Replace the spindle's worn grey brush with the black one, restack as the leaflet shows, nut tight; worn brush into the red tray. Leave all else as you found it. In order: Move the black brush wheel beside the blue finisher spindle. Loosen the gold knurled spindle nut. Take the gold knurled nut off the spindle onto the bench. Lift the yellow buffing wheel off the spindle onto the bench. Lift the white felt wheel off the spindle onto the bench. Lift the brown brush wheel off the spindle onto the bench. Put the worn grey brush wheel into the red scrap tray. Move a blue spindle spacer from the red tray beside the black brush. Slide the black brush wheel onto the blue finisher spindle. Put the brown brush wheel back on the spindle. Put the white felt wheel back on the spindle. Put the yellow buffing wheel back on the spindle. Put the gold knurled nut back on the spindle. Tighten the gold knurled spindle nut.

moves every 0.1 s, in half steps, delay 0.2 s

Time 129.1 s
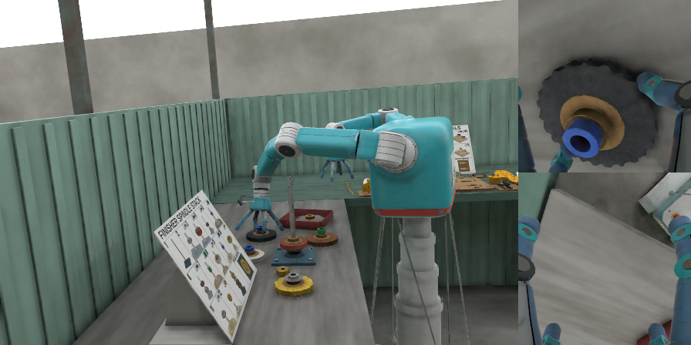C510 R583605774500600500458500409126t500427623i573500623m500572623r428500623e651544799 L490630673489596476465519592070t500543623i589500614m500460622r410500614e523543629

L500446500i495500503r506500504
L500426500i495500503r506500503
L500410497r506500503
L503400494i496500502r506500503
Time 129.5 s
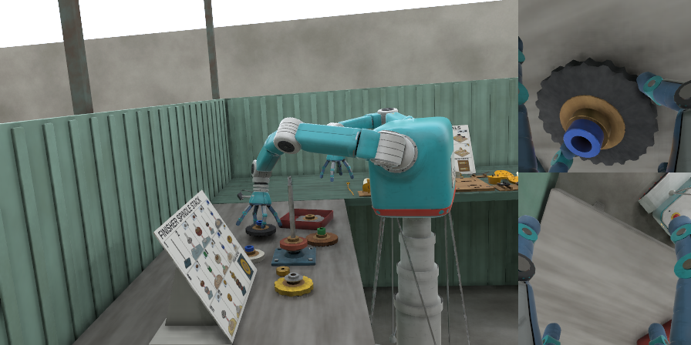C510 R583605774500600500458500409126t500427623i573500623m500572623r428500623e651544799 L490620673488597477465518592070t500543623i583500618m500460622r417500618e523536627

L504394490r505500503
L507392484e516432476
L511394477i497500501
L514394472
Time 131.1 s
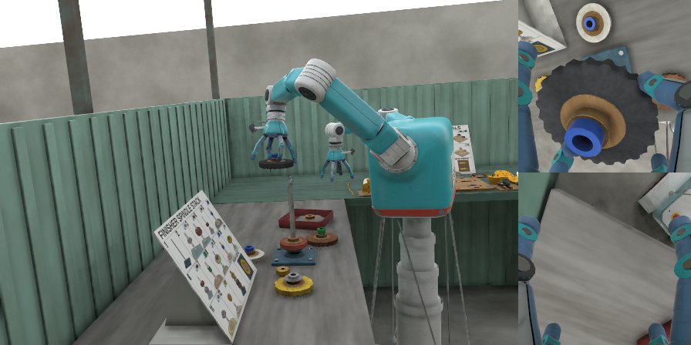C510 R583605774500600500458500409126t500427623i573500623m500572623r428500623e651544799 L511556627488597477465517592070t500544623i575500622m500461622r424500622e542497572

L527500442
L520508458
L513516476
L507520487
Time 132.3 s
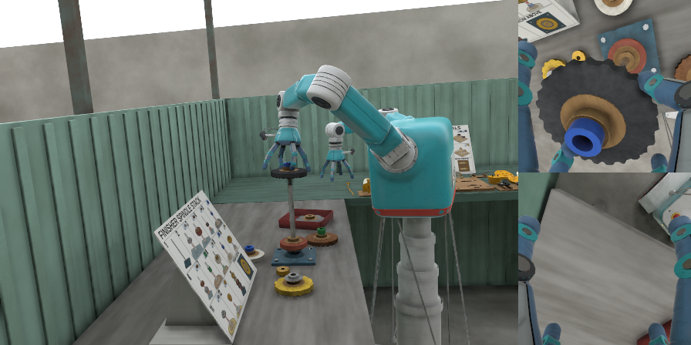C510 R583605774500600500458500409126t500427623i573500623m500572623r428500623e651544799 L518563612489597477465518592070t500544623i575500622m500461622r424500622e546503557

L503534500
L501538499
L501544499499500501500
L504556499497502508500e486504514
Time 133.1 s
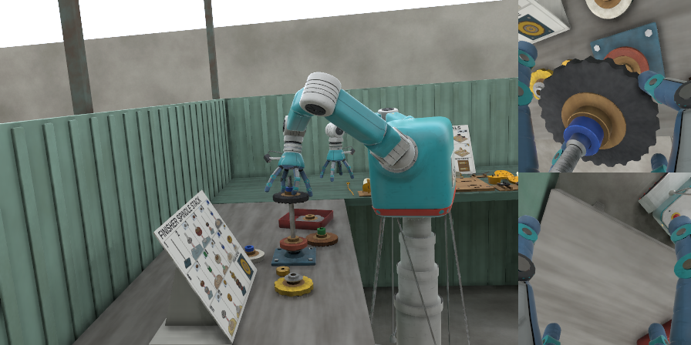C510 R583605774500600500458500409126t500427623i573500623m500572623r428500623e651544799 L518586613482595475464518592069t500545623i575500622m500462622r424500622e538508561

L501592499
L503576500
L503560500e473538513
L504540499
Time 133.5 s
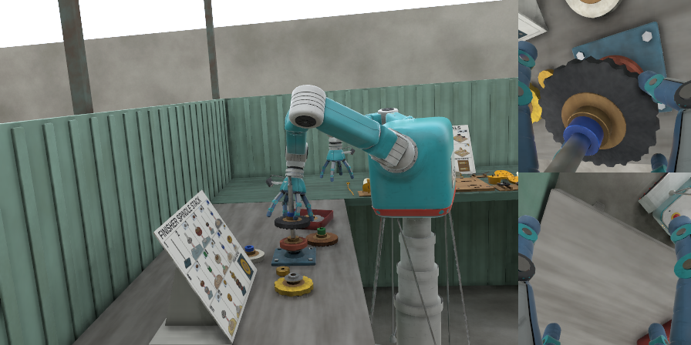C510 R583605774500600500458500409126t500427623i573500623m500572623r428500623e651544799 L517606613482595474464518592069t500545623i575500622m500462622r424500622e530515567

L504524499
L503510500
hold
hold
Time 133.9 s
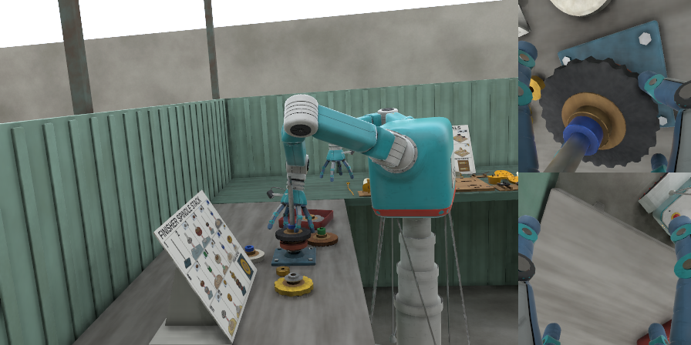C510 R583605774500600500458500409126t500427623i573500623m500572623r428500623e651544799 L517612613482595474464518592069t500544623i575500622m500462622r424500622e528520568

Lt500474493m500533488
L501500499t500491499m500512498
L501498499t500501500m500499500
L501496499t500502500m500498500
Lt500503500m500498500
L501490499t500504500m500497500
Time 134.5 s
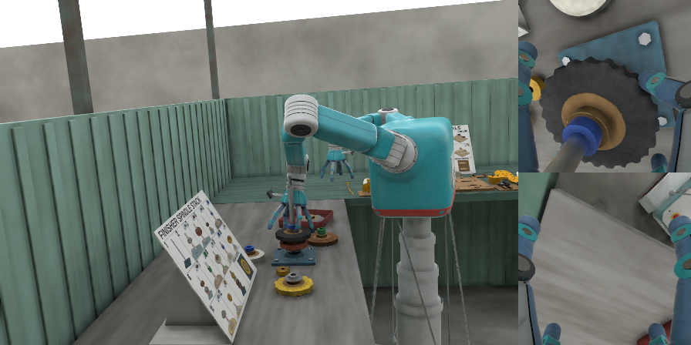C510 R583605774500600500458500409126t500427623i573500623m500572623r428500623e651544799 L517612613482595474464518592074t500546623i575500622m500459623r424500622e528520568

L501472499t500512500i510500495m500484500r490500495
L501448499t500512500i514500492m500483500r488500493
L500412500t500507500i516500490r489500493
L500380500m500494500r489500492
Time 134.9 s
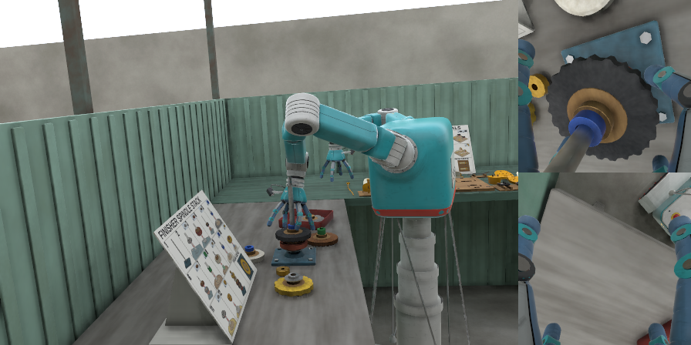C510 R583605774500600500458500409126t500427623i573500623m500572623r428500623e651544799 L518607613482595474464518592095t500556623i582500619m500448623r416500618e530518566

L500366500i509500493r489500491e545456466
L499364501e543458475
L499364501r494500495e538466482
L500370503e533470490
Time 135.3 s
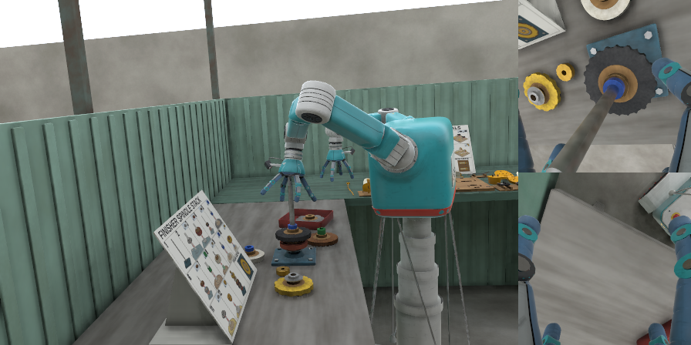C510 R583605774500600500458500409126t500427623i573500623m500572623r428500623e651543799 L518580613482595475464517592103t500558623i594500610m500442623r408500612e539509558

L506390509i501500499r497500497
L514416520
L532450547
L553478574500498497500r497500498
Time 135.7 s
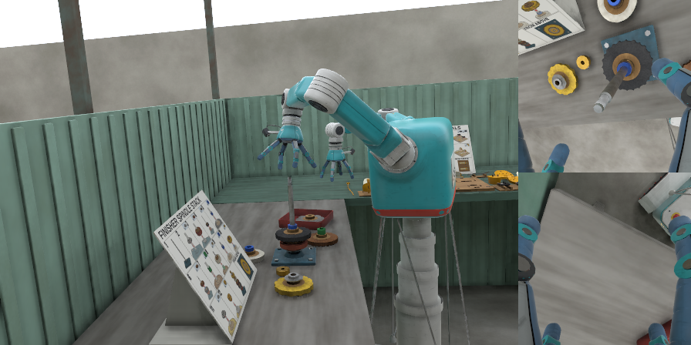C510 R583605774500600500458500409126t500427623i573500623m500572623r428500623e651544799 L519556615482595475465517592103t500558623i596500609m500442623r405500610e545503558

L567512591e490458586
L570542594501498496500r498500498e487466597
L563572581e480484596
L552596567501500496500e473504595
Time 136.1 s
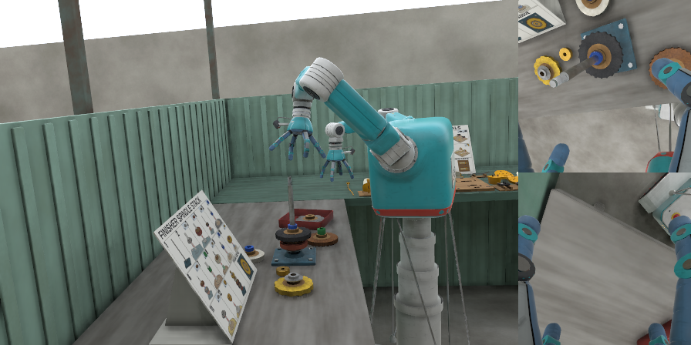C510 R583605774500600500458500409126t500427623i573500623m500572623r428500623e651544799 L532558633484595475464518592103t500558623i596500609m500442623r404500608e542495576

L541614553e465520590
L532622538503500497500e464534583
L522626526504498496500e463544576
L517628517e464554575
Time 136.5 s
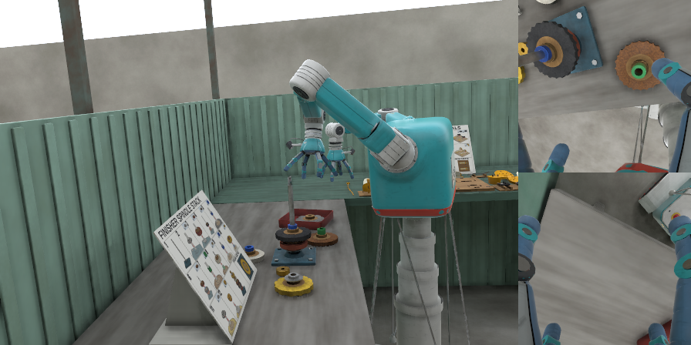C510 R583605774500600500458500409126t500427623i573500623m500572623r428500623e651544799 L541582646486596475465519592103t500558623i596500609m500442623r404500608e536498597

L513628510e464564572
L510622504501502499500e467570563
L506594503e476558547
L503564500501500499500e484542530
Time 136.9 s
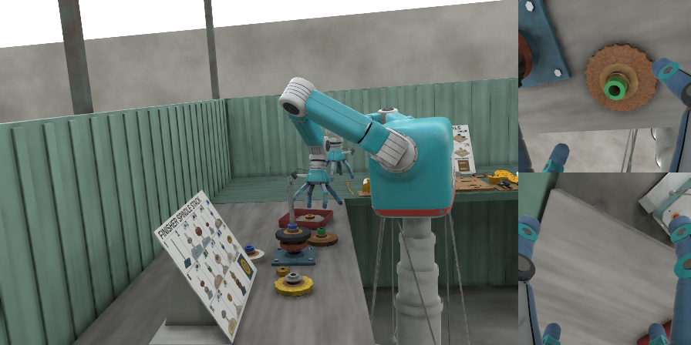C510 R583605774500600500458500409126t500427623i573500623m500572623r428500623e651544799 L543610649488596476464519592103t500558623i596500609m500442623r404500608e528511612

L501530499
L501508499
hold
hold
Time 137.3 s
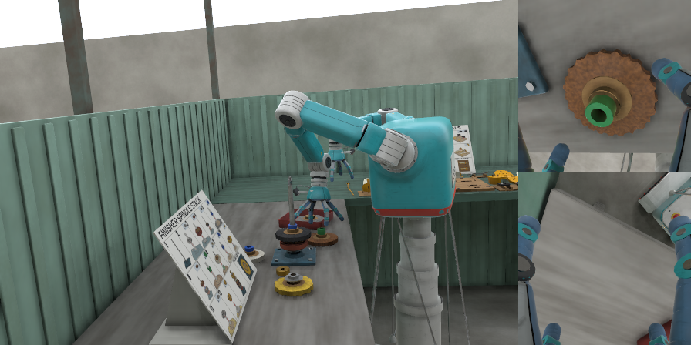C510 R583605774500600500458500409126t500427623i573500623m500572623r428500623e651543799 L544619649489596476464518592103t500558623i596500609m500442623r404500608e526517617

L503518500t500496500m500504500
L504542501t500488500m500512500
L501550501m500512500
L501546501m500512500
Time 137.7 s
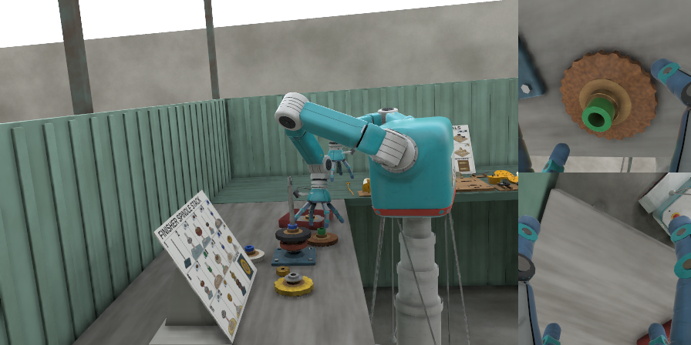C510 R583605774500600500458500409126t500427623i573500623m500572623r428500623e651544799 L544624649489596476464518592095t500554624i596500609m500445623r404500608e525521619

L501530499t500496500m500512500
L501512499t500497500m500511500
L501502499t500495500m500505500
L500502500503500500500t500506499
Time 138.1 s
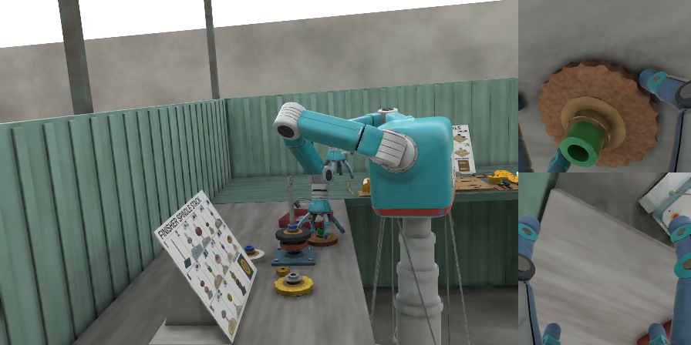C510 R583605774500600500458500409126t500427623i573500623m500572623r428500623e651543799 L544631649489596476464519592077t500546624i596500609m500456623r404500608e524526622

Lm500505500
L501502499m500505500
Lt500503500
hold
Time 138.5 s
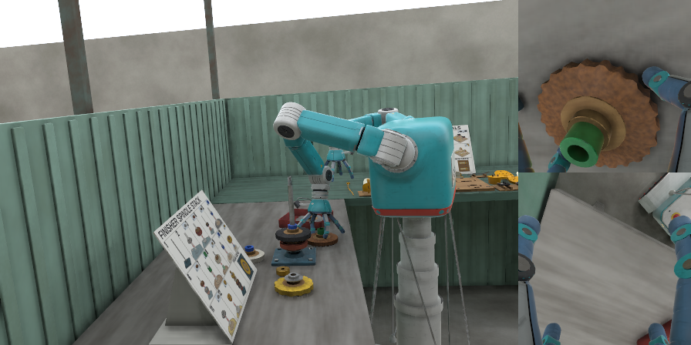C510 R583605774500600500458500409126t500427623i573500623m500572623r428500623e651544799 L544631649489596476464519592082t500551623i596500609m500456623r404500608e524526621

Lt500492500m500509499
Lt500478498i496500503m500526495r504500504
L501502501t500468493i495500504m500540486r505500504
Lt500469491i495500504m500544482r505500504
